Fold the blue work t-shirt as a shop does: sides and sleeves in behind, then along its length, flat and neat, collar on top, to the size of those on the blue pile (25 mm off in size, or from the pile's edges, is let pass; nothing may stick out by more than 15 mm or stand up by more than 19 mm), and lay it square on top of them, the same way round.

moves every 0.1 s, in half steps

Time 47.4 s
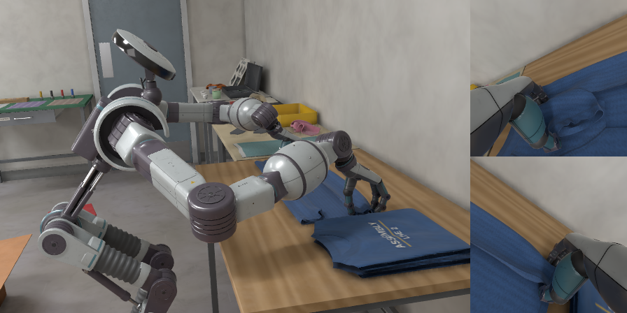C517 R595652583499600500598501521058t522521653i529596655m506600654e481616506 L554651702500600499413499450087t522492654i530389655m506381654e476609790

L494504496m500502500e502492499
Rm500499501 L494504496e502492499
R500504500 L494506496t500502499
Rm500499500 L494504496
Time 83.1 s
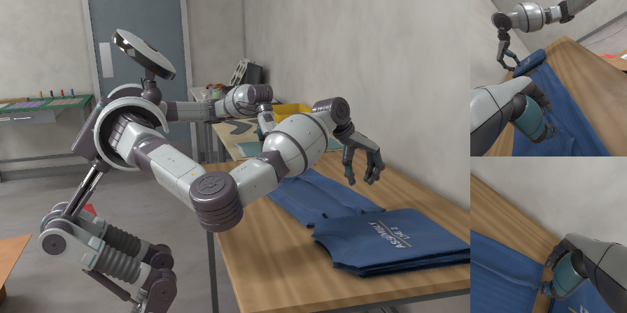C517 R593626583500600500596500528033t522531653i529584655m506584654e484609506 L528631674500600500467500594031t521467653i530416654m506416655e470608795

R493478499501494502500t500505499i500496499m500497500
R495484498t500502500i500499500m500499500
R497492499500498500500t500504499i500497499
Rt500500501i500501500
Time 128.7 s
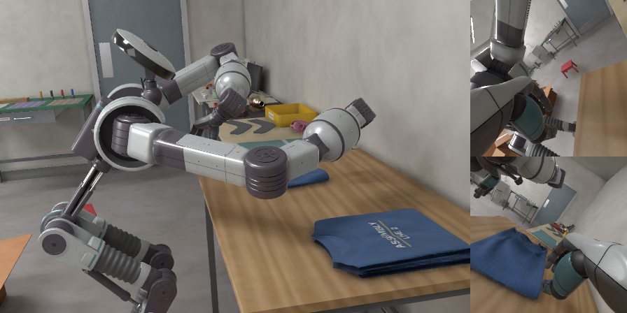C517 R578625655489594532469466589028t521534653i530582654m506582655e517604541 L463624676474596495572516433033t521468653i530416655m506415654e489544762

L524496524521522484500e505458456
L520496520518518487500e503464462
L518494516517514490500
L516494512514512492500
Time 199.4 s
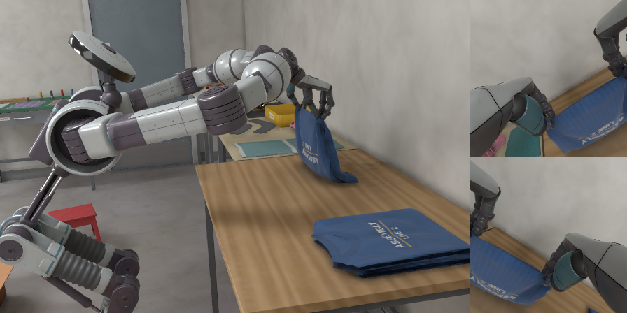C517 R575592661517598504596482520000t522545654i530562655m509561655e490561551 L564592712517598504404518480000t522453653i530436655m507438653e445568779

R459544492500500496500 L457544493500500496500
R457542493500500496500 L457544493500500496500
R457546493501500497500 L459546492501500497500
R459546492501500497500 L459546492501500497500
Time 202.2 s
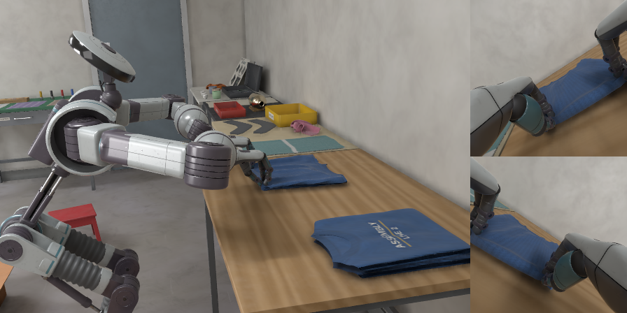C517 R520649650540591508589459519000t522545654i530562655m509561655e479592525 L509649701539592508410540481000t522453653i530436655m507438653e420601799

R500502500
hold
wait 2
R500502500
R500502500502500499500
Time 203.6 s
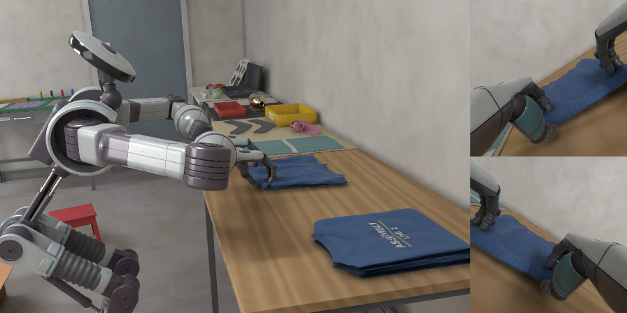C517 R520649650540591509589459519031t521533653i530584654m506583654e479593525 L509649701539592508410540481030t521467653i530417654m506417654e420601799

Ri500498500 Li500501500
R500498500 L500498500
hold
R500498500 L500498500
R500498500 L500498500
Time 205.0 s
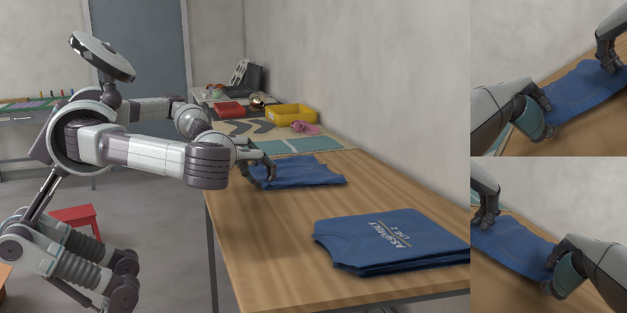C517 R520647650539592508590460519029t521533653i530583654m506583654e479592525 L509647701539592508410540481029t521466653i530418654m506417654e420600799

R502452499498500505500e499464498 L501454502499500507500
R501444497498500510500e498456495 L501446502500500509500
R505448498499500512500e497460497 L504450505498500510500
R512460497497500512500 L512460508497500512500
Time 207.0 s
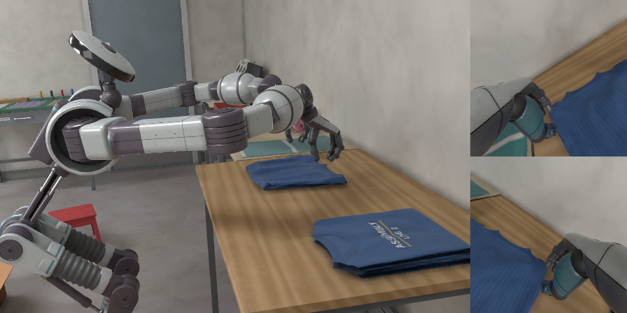C517 R578629651494600499598506521029t521533653i530582654m506583654e491575549 L563629726494600498402494480029t521466653i530418654m506417654e442583783

R564514502497500508500e522504556 L562514525500500509500
R558514503497500508500e516502550 L554514522500500509500
R547510501498500505500e515506544 L540512517499500507500
R533506501499502503500e509506531 L530506513
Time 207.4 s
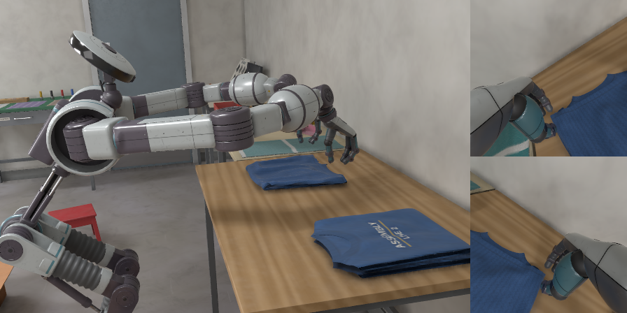C517 R591631652487599497597514521029t521533653i530582654m506583654e495577561 L574631731487599497403486480029t521466653i530418654m506417654e451584774

R514506498e503502512 L514508507
R504498500 L505498502502500499500
hold
hold
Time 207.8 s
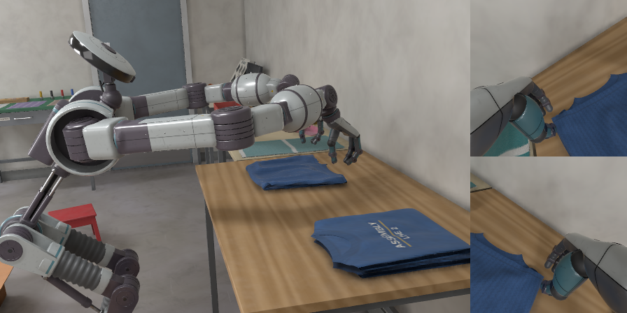C517 R593632652486599497597514520029t521533653i530582654m506583654e496577563 L576632731486599497403486480029t521466653i530418654m506417654e452584773

R505506502499500503500 L504506500499500503500
R510512507500500504500 L511512500498500505500
R514520511499498507500 L518520496499500507500
R517526510498500510500 L520524496498500510500
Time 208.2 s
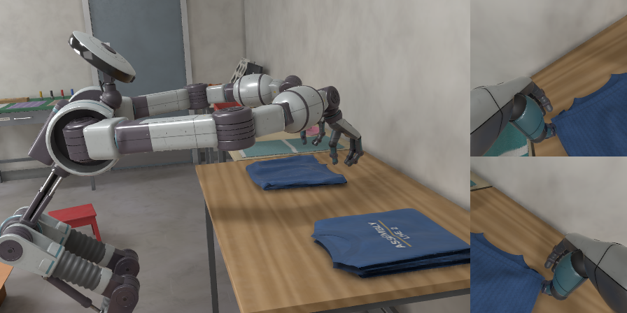C517 R594634653483599497596517520029t521533653i530582654m506583654e497578566 L578634731483598496404482480029t521466653i530418654m506417654e454585770

R517530510497500512500 L519530494499500512500
R517534508498500514500 L518534496499500512500
R511536506497500512500 L514536498499500512500
R508540503498500510500 L509536500499500512500
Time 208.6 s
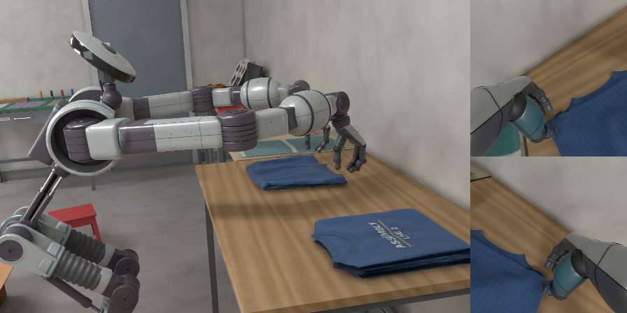C517 R597641655473596495594527520029t521533653i530582654m506583654e499582577 L581641730474596495406473480029t521466653i530418654m506417654e460587761

R503536501499500507500 L502536499499500507500
R500532500 L500532500499500503500
R500526500 L498524501
R498520501498500501500e500502504 L497518499501500502500
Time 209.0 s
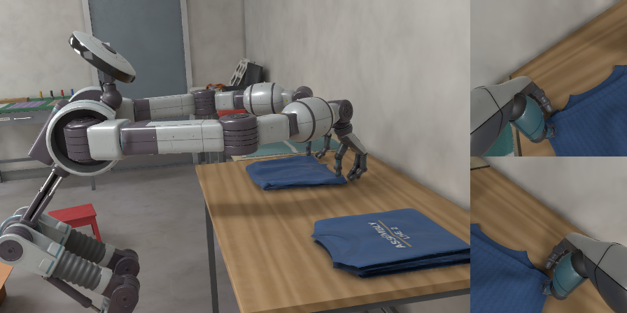C517 R597649655470595494593531520029t521533653i530582654m506583654e500586580 L581648730470595494407470481029t521466653i530418654m506417654e462590759

R496510500 L496512500
R493504499 L493506499
R489504496 L490504498
R490502498 L490502498
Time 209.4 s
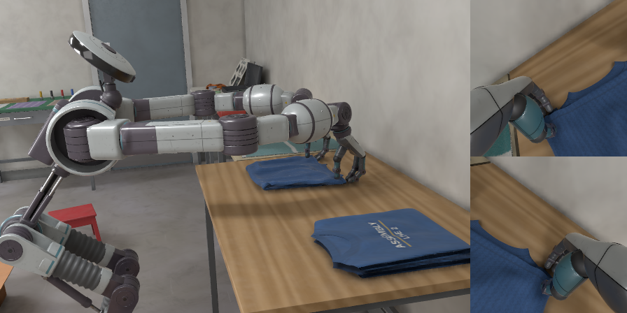C517 R596650655470595493593531520029t521533653i530582654m506583654e499586579 L580650730470595494407469481029t521466653i530418654m506417654e461591760

R490500498 L490500498
R489500500 L491498500
R490500498 L490500498
R490500498t500503500i500498500 L490500498
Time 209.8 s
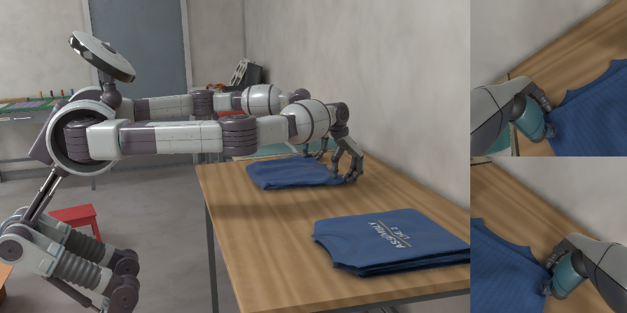C517 R594650654470595493593531520029t521533653i530582654m506583654e499586576 L578650730470595494407469481029t521466653i530418654m506417654e460591762

Rt501508499i500495499m500498500
Rt501512497i500492498m500496499
R500500500t501509498 L500500500
Rt500503500i500498500m500498500
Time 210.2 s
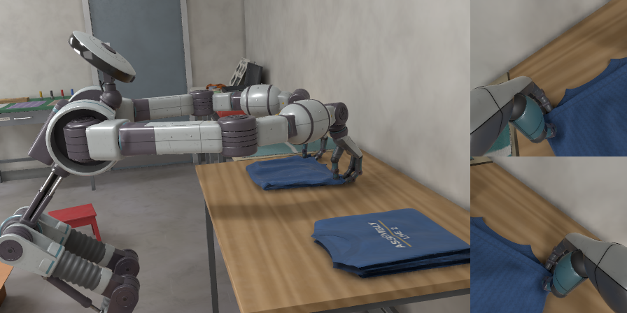C517 R593650654470595493593531520014t522543651i530576653m506579653e499586575 L577650730470595494407469481029t521466653i530418654m506417654e459591763

Rt500497501i500502501
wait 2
Rt500498501
Rt499498501
Rt499498501
Ri500501501
Rt500499500
hold
Ri500499500
Rt501509498i500493498m500496500 Lt500496500i500503500m500504500
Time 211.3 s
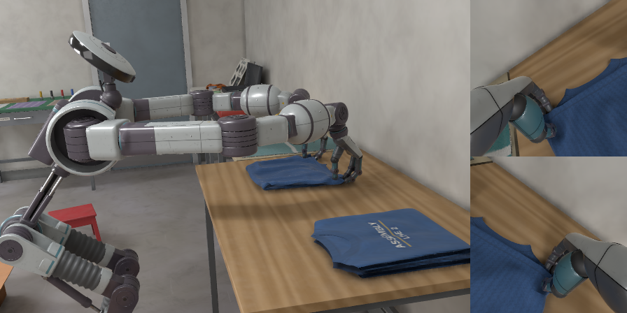C517 R593650654470595493593531520020t521539653i530578655m506579654e499586575 L577650730470595494407469481028t521466653i530418654m506417654e459591763

R503502501t502521493i500486495m500492498 L503500501i500504500
R504502500t504532488i500479492m500489496 L504502500t500496500i500504500m500505500
R504502500t503527489i499483493m501490496 L504502500t500496500i500504500m500505500
Ri499485494 L504502500t500496500i500504500
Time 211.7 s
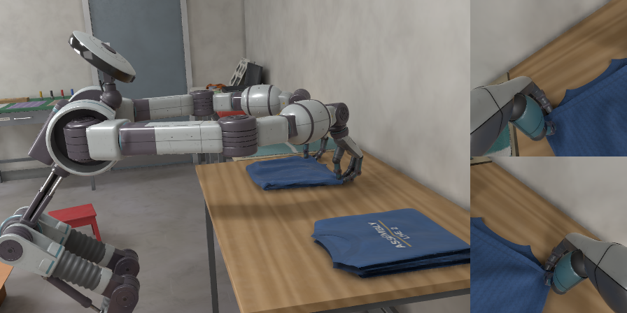C517 R594651654470595493593531520000t522552649i530570652m506569651e499586576 L578650730470595494407469481018t522461653i530422654m506424654e460591762

R503502501t503522490i499483494m500496499 L504502500t500496500i500504500m500505500
R504502500t503523490i500482493m500496499 Lt500496500i500505500m500505500
R504502500i500481493m500495499 L503502501t500496500i500505500m500505500
R503502501t503524489i499480492m500495498 L505502502t500496500i500505500m500505500
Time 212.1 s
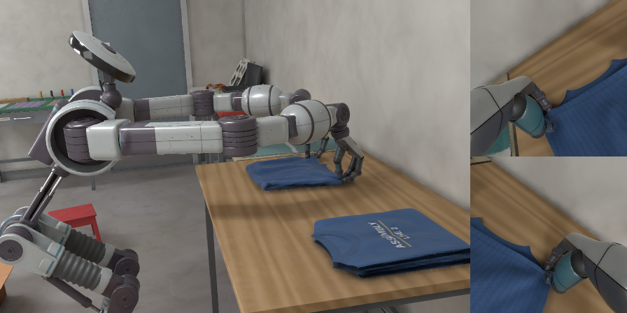C517 R594651654470595493593531520000t522553650i531570653m506566651e499586577 L578650730470595494407469481008t522457653i530428655m506429654e460592761

R503502501t503524489m500495499 L504502500t500495500i500505500m500505500
R504502500i498480492 L504502500t500495500i500505500m500505500
R505502502t504525489m501495499 Lt500495500i500506500m500505500
Ri498479491 L503502501t500494500i500506500m500505500
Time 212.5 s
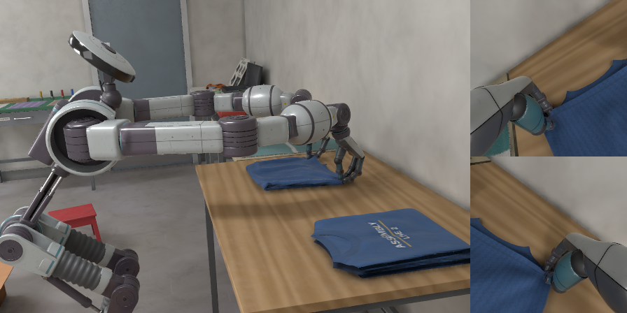C517 R595651654470595493593531520000t522553650i531570654m506565651e499586578 L579651730470595494407469481002t522455654i530432655m506434655e461592760

Rt504526488i498479491m500495498 Lt500492499i500507499m500506499
Rt504527488i499478491 Lt500493498i500505498m500502499
Rm500494498 Lt501478492i499514494m500507496
Lt503465485i498522490m501512494
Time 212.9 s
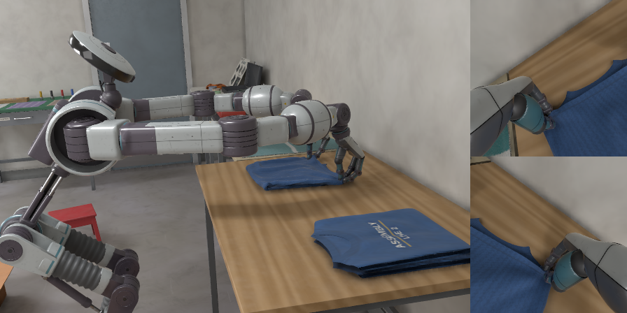C517 R595651654470595493593531520000t522554650i533569654m506564652e499586578 L579651730470595494407469481000t521454654i530434655m505436655e461592760

Rt504527487i497478490 Lt505458481i498527488m501514493
Ri496478490m501494497
hold
hold
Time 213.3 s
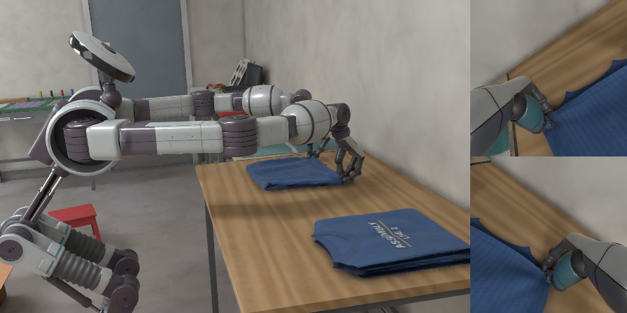C517 R595651654470595493593531520000t522555650i537566653m506564652e499586578 L579651730470595494407469481000t520452654i530436655m504439654e461592760

Ri493480491
Ri492481492
Ri491482492m500493497
Rt504526488
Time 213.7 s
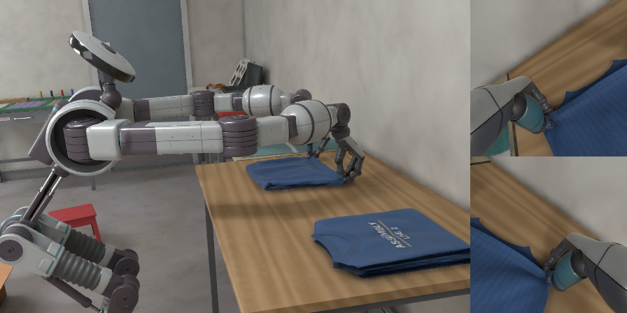C517 R595651654470595493593531520000t518556650i530567654m506564652e499586578 L579651730470595494407469481000t520452654i530436655m503439654e461592760

Ri496480490
Rt508526488i500478489
Rm501491496
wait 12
R500496500501500497500 L500496500501500497500
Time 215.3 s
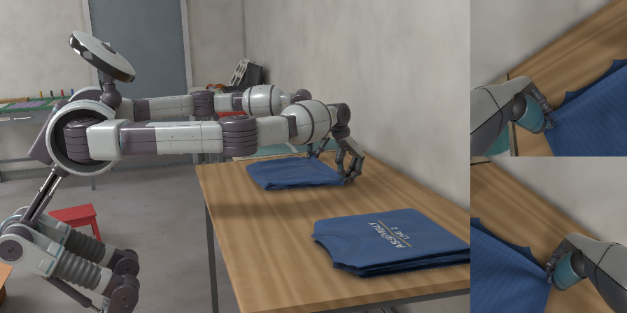C517 R595651654470595494593531520000t517556650i528568654m505565653e499586578 L579651730470595494407469481000t520452654i530436655m503439654e461592760

R498488501502500495500 L499488498500500496500
R494480501501500493500 L497480497500500491500
R489476500502500490500 L491474495501500488500
R482474499503500488500 L482474493503500488500
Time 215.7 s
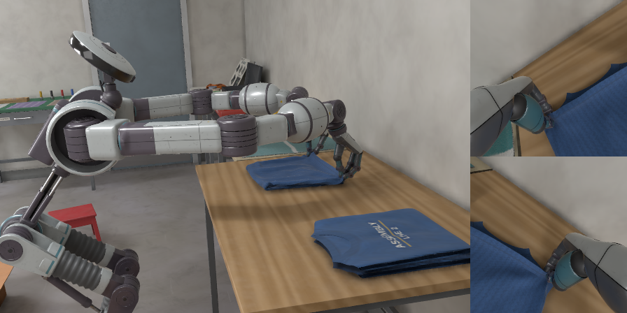C517 R594647655476597495595524520000t517556650i528568654m505565653e499585573 L578646730476597495405476480000t520452654i530436655m503439654e458590764

R474474496503500488500e488478448 L473474492501500488500
R469478494501500488500 L468478492501500488500
R464482494502500490500 L466482493501500488500
R467490495503500492500 L468490492501500493500
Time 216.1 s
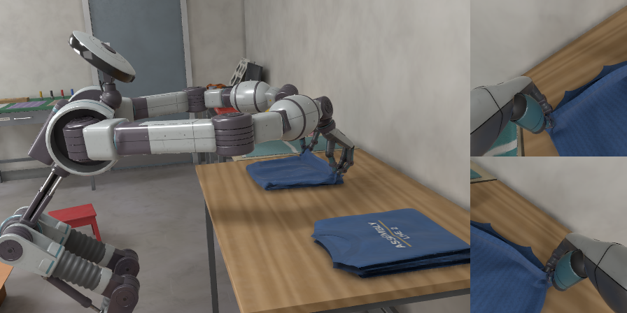C517 R587642654485599497597515520000t517556650i528568654m505565653e496581562 L572642728485599497403485480000t520452654i530436655m503439654e451589773

R478494494502500495500 L474494496500500496500
R488498497 L488498497
hold
hold
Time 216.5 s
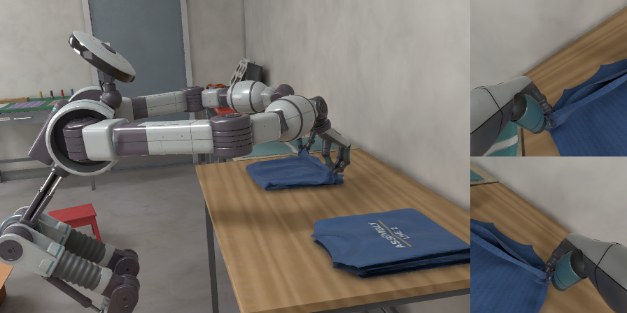C517 R585642653487599497597514521000t517556650i528568654m505565653e495581558 L570641727487599497403486480000t520452654i530436655m503439654e449589777

L500500500
hold
hold
hold
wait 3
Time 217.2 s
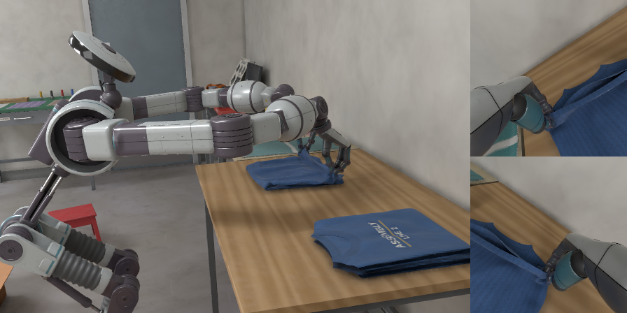C517 R585642653486599497597514520000t517556650i528568654m505565653e495581558 L569641727486599497403486480000t520452654i530436655m503439654e449589777

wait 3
R500504500499500498500 L500504500
R500508500 L500508500501500497500
R497514499500500496500 L497514499500500496500
R497518499502500495500 L496518500502500495500
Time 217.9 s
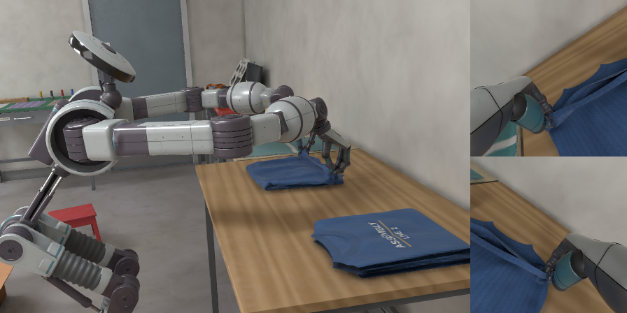C517 R585643653488599497597512520000t517556650i528568654m505565653e495582557 L569643727488599497403488480000t520452654i530436655m503439654e448590777

R496522500502500495500 L496524500501500493500e491504510
R496524500501500493500 L497526499501500493500
R496524500501500493500 L496524500499500494500
R496520502502500495500 L496520500500500496500
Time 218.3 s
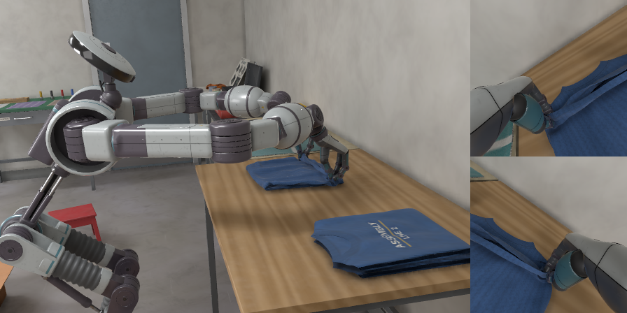C517 R584648653493600498598508521000t517556650i528568654m505565653e494584554 L569648727493600498402492480000t520452654i530436655m503439654e446591779

R497516499e497500493 L498516501500500496500
R499514498501500497500 L499512498
Ri501477490 L500510500
L500510500502500499500
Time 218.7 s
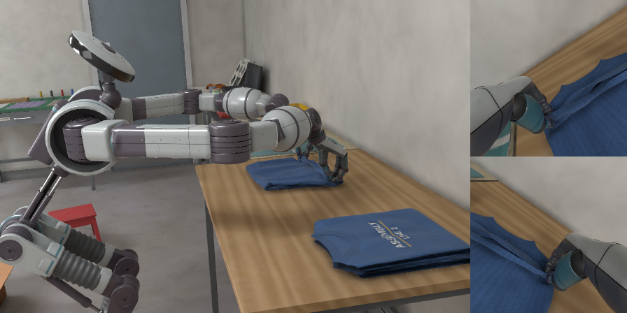C517 R584650653495600499598505521000t517556650i528568654m505565653e493585553 L568649727495600498402495480000t520452654i530436655m503439654e445592780

hold
hold
hold
R507506501 L507506501
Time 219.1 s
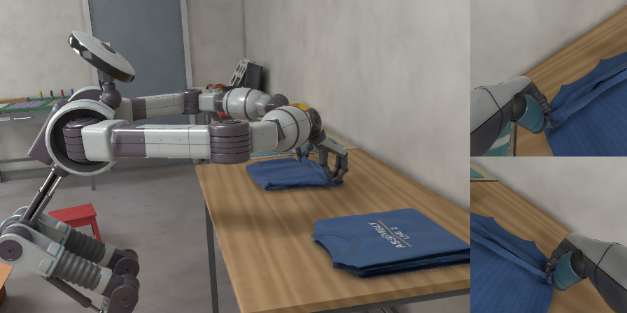C517 R584650653495600499598505521000t517556650i528568654m505565653e493585553 L569650727495600499402495480000t520452654i530436655m503439654e445592780

R514504502 L512506503
R521504504 L522506506
R527504506499500498500i500477489 L527506506
R532504508 L532506508
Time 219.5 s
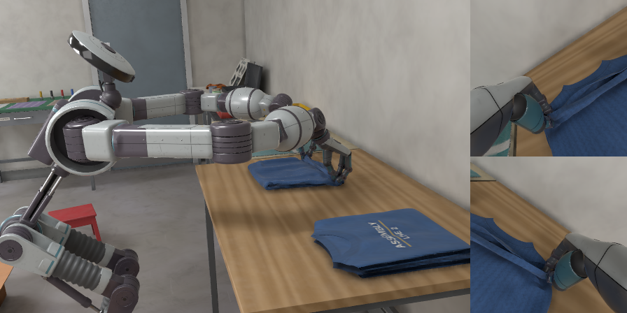C517 R589650654495600499598505521000t518556650i532567654m505565653e494585556 L573649728495600499402495480000t520452654i530436655m504439654e447592778

R534504507t508527487 L535506509
R536502506i496479490 L536506508499498498500
R535502509501500497500 L536506506
R536502508 L536506508501500497500
